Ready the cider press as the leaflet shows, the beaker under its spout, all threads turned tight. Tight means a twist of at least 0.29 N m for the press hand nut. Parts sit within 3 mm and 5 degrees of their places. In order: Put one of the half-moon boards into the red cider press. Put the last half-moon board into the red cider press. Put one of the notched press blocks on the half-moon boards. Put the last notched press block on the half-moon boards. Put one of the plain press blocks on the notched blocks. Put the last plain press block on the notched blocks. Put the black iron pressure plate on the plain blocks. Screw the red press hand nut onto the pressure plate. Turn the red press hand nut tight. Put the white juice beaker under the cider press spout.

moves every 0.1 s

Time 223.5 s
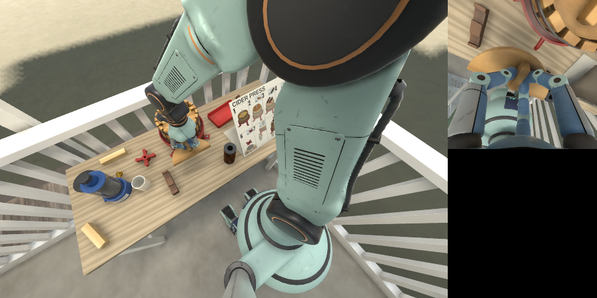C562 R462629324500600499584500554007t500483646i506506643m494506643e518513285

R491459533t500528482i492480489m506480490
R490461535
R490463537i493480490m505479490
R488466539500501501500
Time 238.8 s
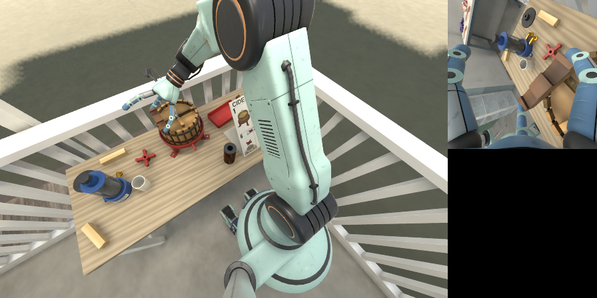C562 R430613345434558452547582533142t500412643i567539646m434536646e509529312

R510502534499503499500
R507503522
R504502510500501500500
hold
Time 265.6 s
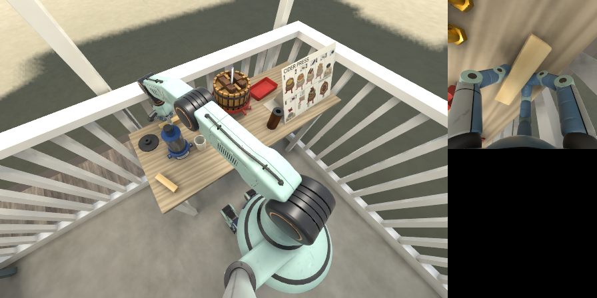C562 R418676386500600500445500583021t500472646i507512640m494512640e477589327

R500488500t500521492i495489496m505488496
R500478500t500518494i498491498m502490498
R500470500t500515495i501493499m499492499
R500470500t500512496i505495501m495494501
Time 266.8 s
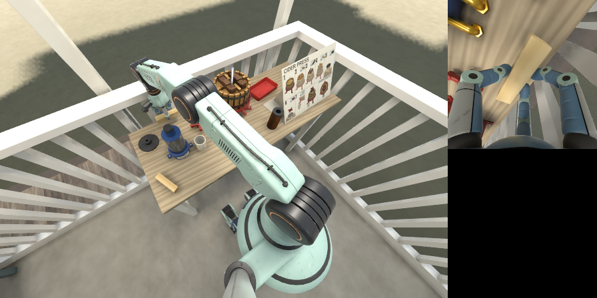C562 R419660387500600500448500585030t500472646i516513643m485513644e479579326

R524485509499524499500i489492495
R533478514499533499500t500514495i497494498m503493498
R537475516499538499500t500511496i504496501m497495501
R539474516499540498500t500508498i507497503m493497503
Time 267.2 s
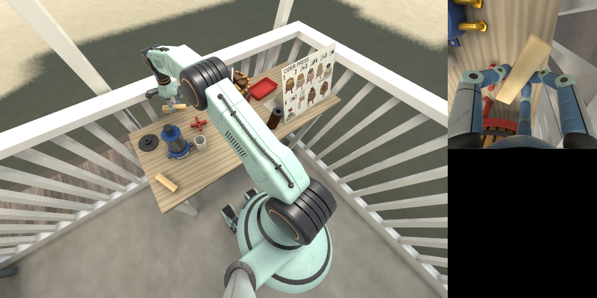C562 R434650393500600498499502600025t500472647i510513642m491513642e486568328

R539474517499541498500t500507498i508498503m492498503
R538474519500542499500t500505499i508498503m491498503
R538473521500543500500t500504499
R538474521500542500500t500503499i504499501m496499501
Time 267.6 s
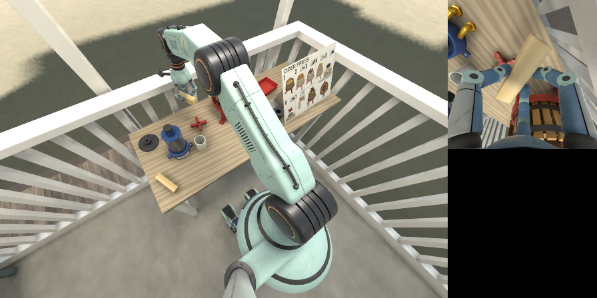C562 R451639401499600497559503581033t500471647i518514645m483514645e496559331

R538474521500543499500t500502499i504499500m496499500
R538474521500543500500
R538474521501543500500i501498500m499498500
R538475520501542500500t500505499i494497498m506497498
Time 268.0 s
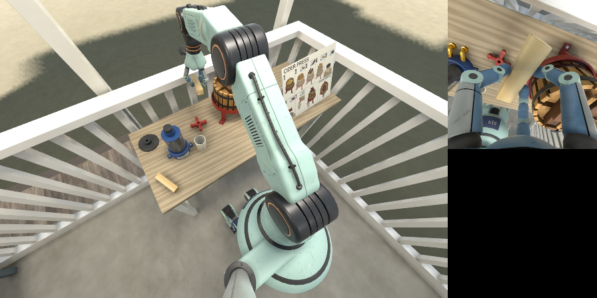C562 R468628410497600499596503528036t500471647i520514645m480514645e505553333

R539475519501543500500t500509497i489495495m512495495
R540476519501544500500t500512496i485494493m516493493
R541481518501544500500t500510497i490495496m510494495
R543485516501545501500i498497499m502496499
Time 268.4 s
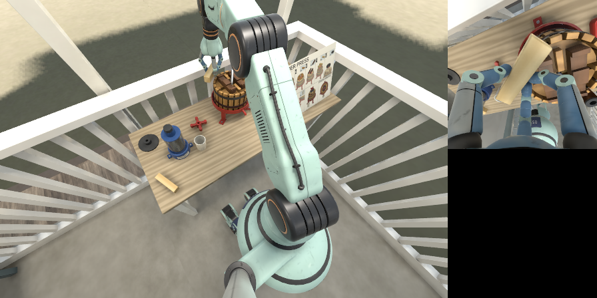C562 R486618419497600503592504462024t500472647i509514642m492514642e514550334

R543492512500544500500t500507498i505498502m495497502
R540498509499540500500t500505499i507498503m493498503
R529502505499531499500t500504499i508498503m492497503
R519503502499521499500i508497502m492497502
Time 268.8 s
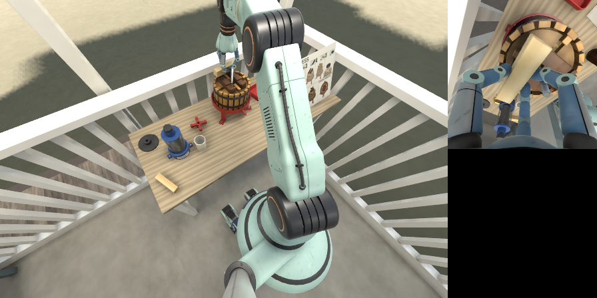C562 R501617422498600503559504420030t500472647i516514645m485514645e521548335

R509501500500510499500i506498501m494497501
R503500500t500504499m496498501
R500500500500500500500t500503499i503499501m497499501
hold
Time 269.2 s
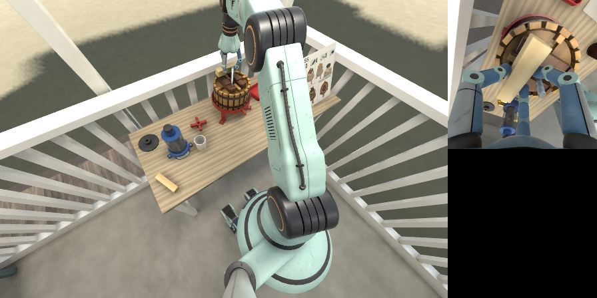C562 R503618422498600503555504416035t500472647i520515646m481515646e522547335

R500500500501500500500i503499501m497499500
R501502497504500502500
R503505495508500505500m498498500
R504506494510499506500
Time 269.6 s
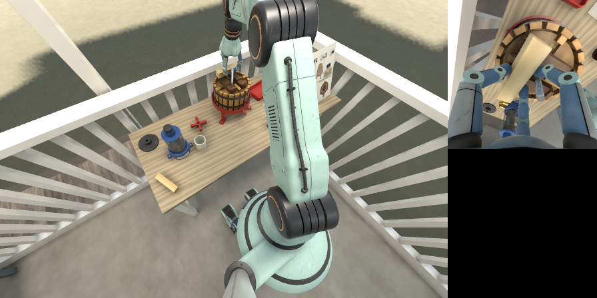C562 R504619421493599511554513417037t500472647i521515646m479515646e524542332

R504507494509500505500i498497499m502497499
R502507496506500503500i497497499m503497499
R501506498
R501504499i498498499m502498499
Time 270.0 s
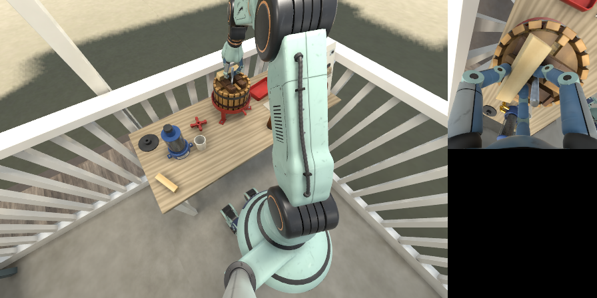C562 R505622420490598518554521419036t500471647i520515646m480514646e525536326

R501503499499500500500i500498500m500498500
R500501500496500498500
R498501502493500495500i501499500
R497503503491500494500m499499500
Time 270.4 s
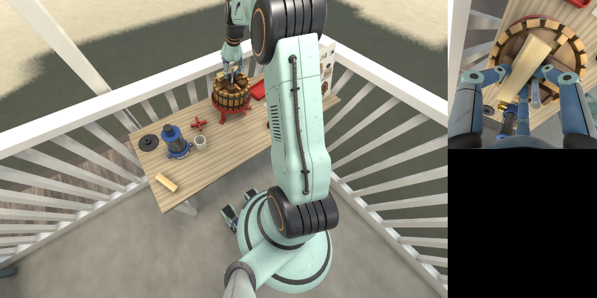C562 R504623420493599513555515418036t500471647i521515646m480514646e524539329

R498503504490500494500i501499500
R499503503492500495500
R499503502495500496500
Ri499498499m501498499
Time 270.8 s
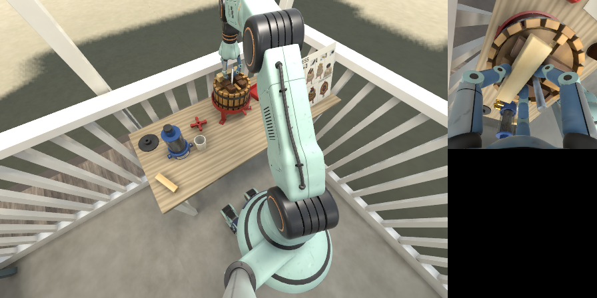C562 R504624421501600501555500417037t500472647i521515646m479515646e522548336

Ri498498499m502497499
Ri497497499m503497499
Rt500504499i496497498m505497498
Rt500503499i496498498m504498498
Rt500501500i499499500m501499500
Rt500499500i503501501m497501501
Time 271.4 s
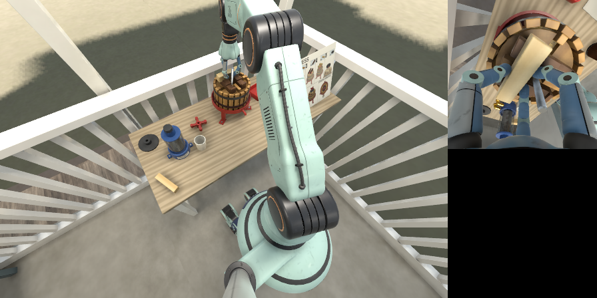C562 R504624421501600501555500417034t500471647i519515645m482514645e522548336

Rt500497500i505502501m495502501
Rt500495499i506503500m493503500
Rt500491499i510504500m489504500
Rt500494499i509503500
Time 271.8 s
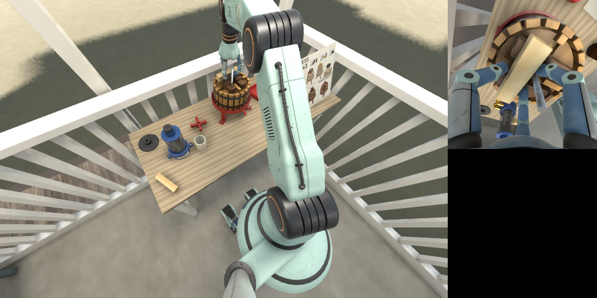C562 R504624421501600501555500417047t500466647i525517646m475517646e522549336

Rm493502501
Ri503500500
hold
R500499500
R500496500
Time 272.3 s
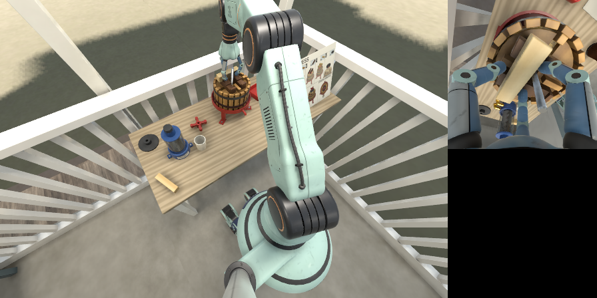C562 R504624421501600501555500417058t500463646i531519646m469519647e522549336

R500491500
R500482500
R500474500
R500467500
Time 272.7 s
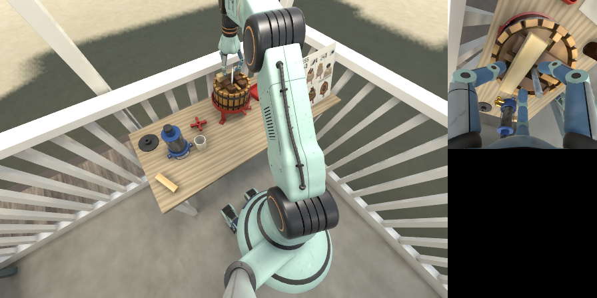C562 R504617421501600501555500417058t500463646i531519646m469519647e522547335

R500466500
R500473500499500500500
R499482500
R499492501
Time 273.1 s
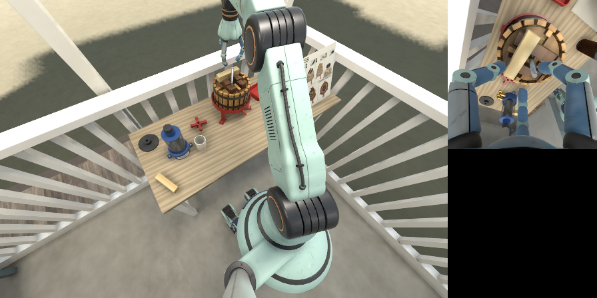C562 R504605421501600501555500417058t500463646i531519646m469519647e522548336

R500498500
hold
hold
R495500494499493499500t500494501i506503501m494503500
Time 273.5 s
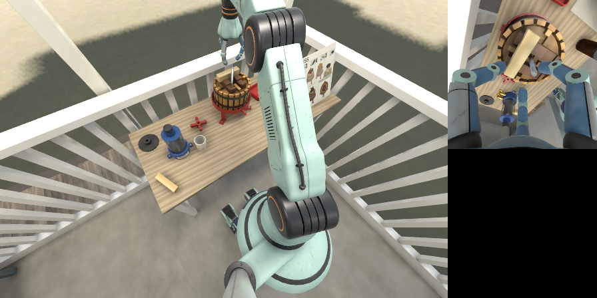C562 R504604421501600500555500417058t500463646i531519646m469519647e522548336

R489500486497485497500t500482501i516509501m484509500
R481499474495474495500t500471500i526515500m474514500
R475499464492464494500t500465500i532518500m468518500
R472498458491458494500t500466496i532518496m468518496
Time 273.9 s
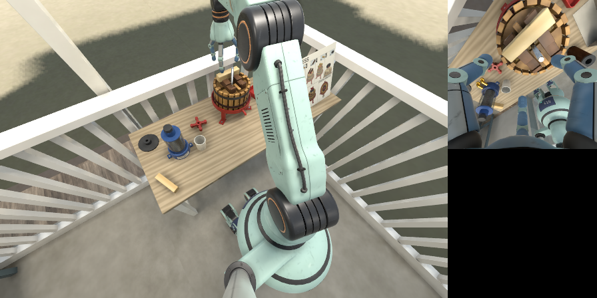C562 R496604410509599495582490443112t500435648i555532648m445532648e517543330

R471499455490455494500t500479496
R472498454490455494500t500489497
R473496453490454494500t500495498
R474496453489454495500
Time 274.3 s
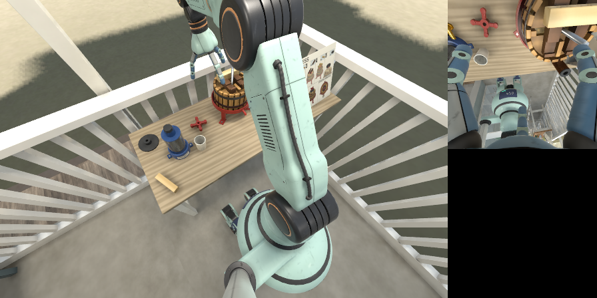C562 R486603392522597492598478501142t500413644i576544644m424544644e510534318

R473496452489454495500t500498499
R474496453489454494500t500501500
R474497453489454493500
R473499452488454493500
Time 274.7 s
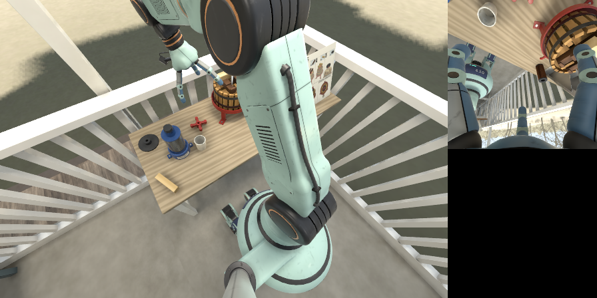C562 R475602372535594497570476568142t500411643i576544644m424544644e506527306

R473501452487454492500
R474504453486454491500
R474508454486454490500
R473512455486455489500
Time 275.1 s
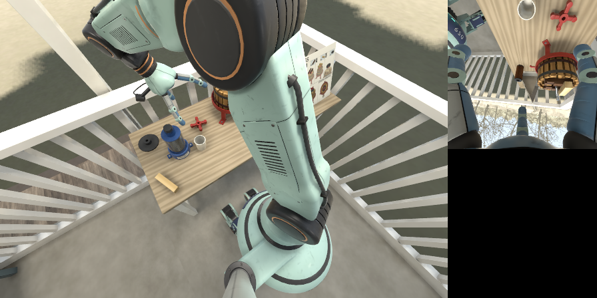C562 R462603348547588511495490599142t500412643i576544644m424544644e501523295

R473516457486456488500
R473521458485456486500
R474524460486458484500
R476528462486460483500
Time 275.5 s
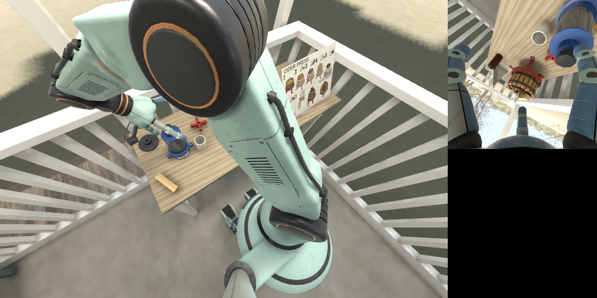C562 R450612330553580527435518574142t500412643i576544644m424544644e492526287

R477532463486461482500
R478535465487463481500
R479537466488465480500
R480538467488467480500
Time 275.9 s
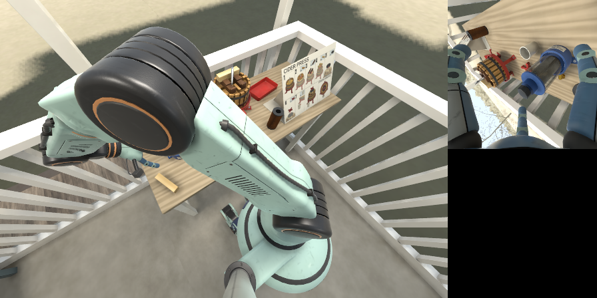C562 R440627315555571544417551522142t500412643i576544644m424544644e478535280

R481539469488468480500
R481541469489469480500
R481541469490470480500
R483539471490472480500
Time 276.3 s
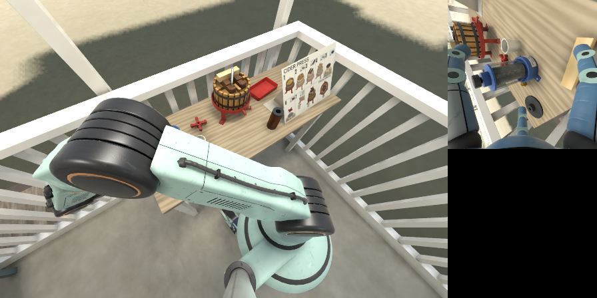C562 R432642303553563557434573480142t500412643i576544644m424544644e464549269

R484535474491475482500
R488527479494480487500
R493517486496487492500
R496508494498494496500
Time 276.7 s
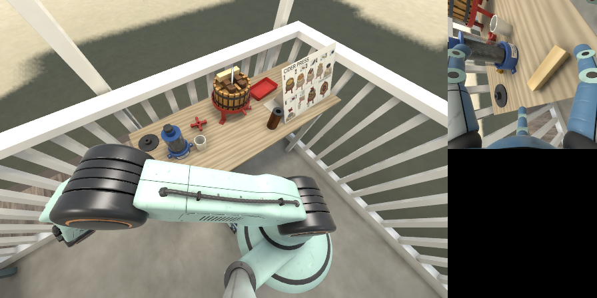C562 R426655293546558567465582454142t500412643i576544644m424544644e458559261

hold
R500500500
hold
R501500500
R503505502
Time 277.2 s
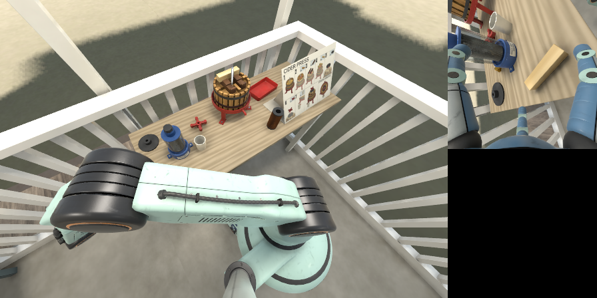C562 R425657292546557568468582452142t500412643i576544644m424544644e458560261

R506510505
R509515509
R511519512500501501500
R511519514
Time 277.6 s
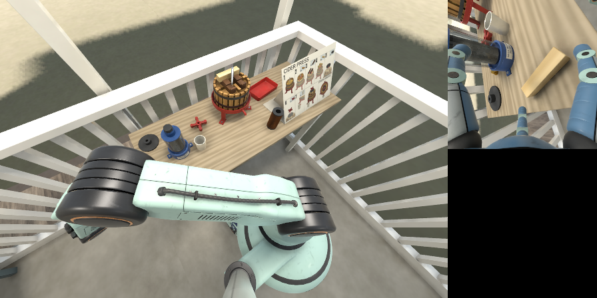C562 R429663296546557568467582453142t500412643i576544644m424544644e457562263

R509516513
R507512509
R504507506
R502504503
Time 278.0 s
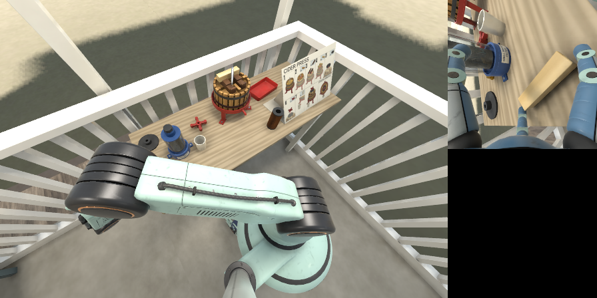C562 R432668300546557568467582453142t500412643i576544644m424544644e456564266

hold
R500500500
hold
Ri495497503m505497503
Ri494497502m506496502
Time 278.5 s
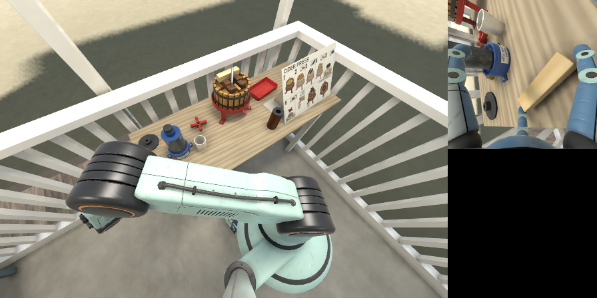C562 R432669300546558568467582453142t500412643i574543645m426543645e456564266

hold
Ri496498500m504498500
Ri496497501m505497501
Ri495497501m505497501
Ri495497501
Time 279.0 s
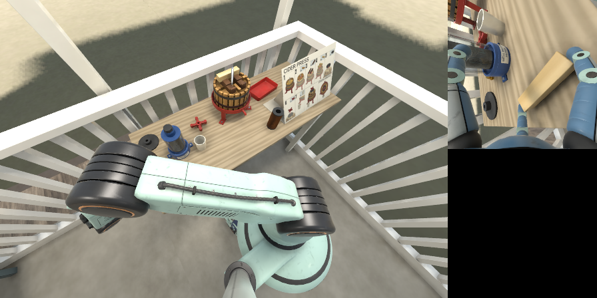C562 R432669300546558568467582453142t500413643i569539646m432539646e456564266

Ri494497501m507497501
Ri492497501m509497501
Ri491497502m511497502
Ri488497502m512497502
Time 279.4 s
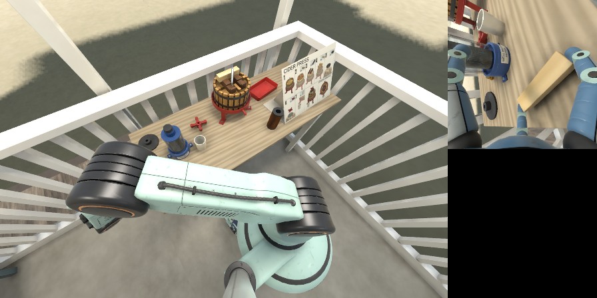C562 R432669300546558568467582453142t500413643i568537646m433537646e456564266

Ri485497503m514498503
Ri482498504m515498504
R500499500
R500495500
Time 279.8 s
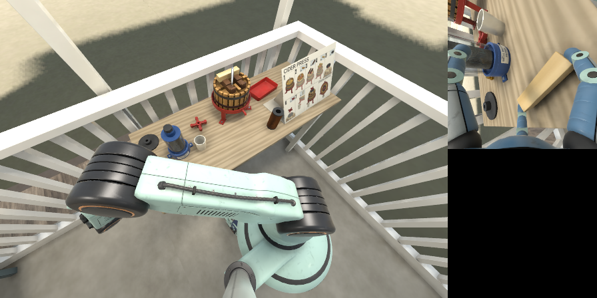C562 R432669300546558568467582453142t500412643i566538646m433538646e456564266

R500489500
R500478500
R500469500
R500470500
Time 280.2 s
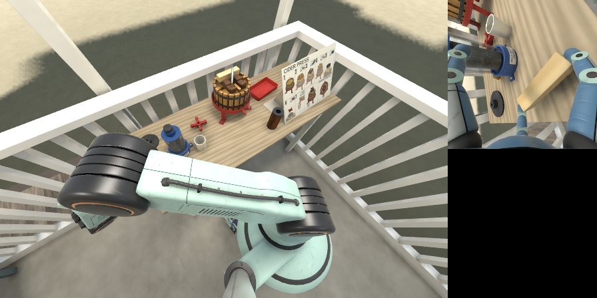C562 R432660300546558568467582453142t500413643i566538646m433538646e459557266

R500478500
R500488500
hold
hold
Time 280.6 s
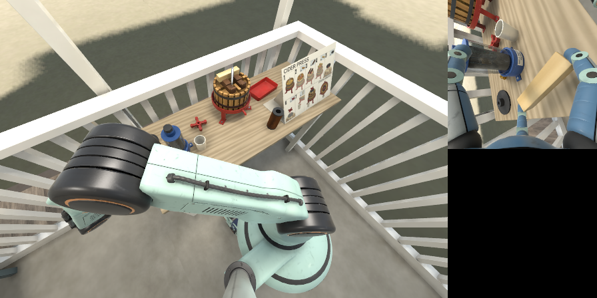C562 R433654300546558568467582453142t500412643i566538646m433538646e462553266

hold
R505497502499506500500
R511492504498513500500
R519485506498523500500
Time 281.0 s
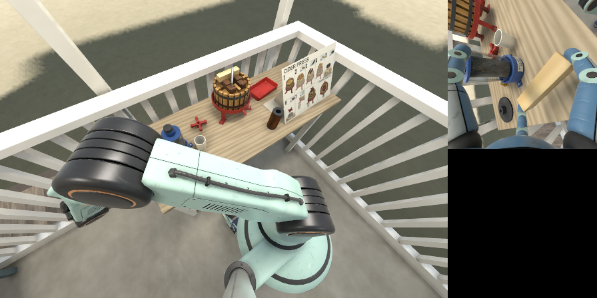C562 R436651301554559560461581456142t500413643i566538646m433538646e462552268

R527480508498532501500
R531476508499538501500
R533473509501541500500
R532474511502543499500
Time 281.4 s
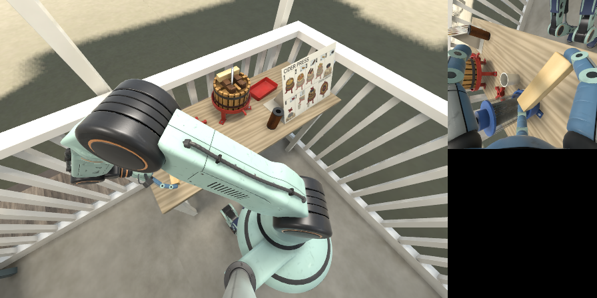C562 R451641304577560521442580485142t500412643i566538646m433538646e467548280

R531476514502544498500
R528480518502543498500
R526483520501542498500
R524485522500542498500
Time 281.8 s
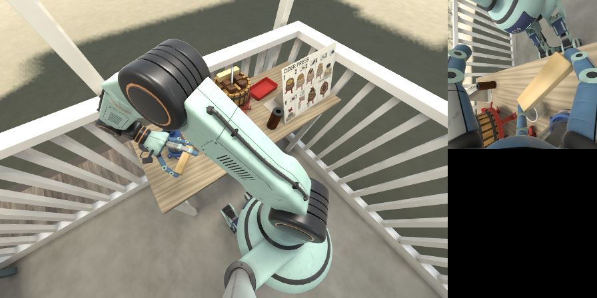C562 R463632310576559471447581524142t500412643i566538646m433538646e477544297

R523486525500541499500
R521489526499540500500
R521489527499539501500
R520489528499538502500
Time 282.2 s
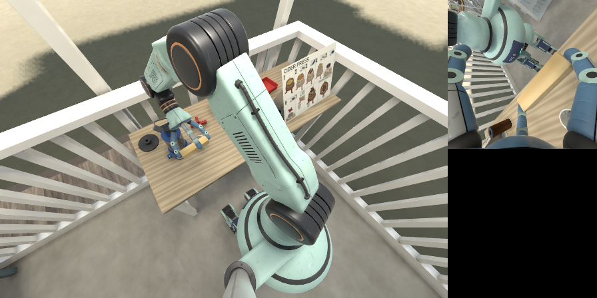C562 R471627320545558432469581550142t500412643i566538646m433538646e491541312

R519489529499538502500
R518489530499538502500
R518488531500539503500
R518487531501538502500
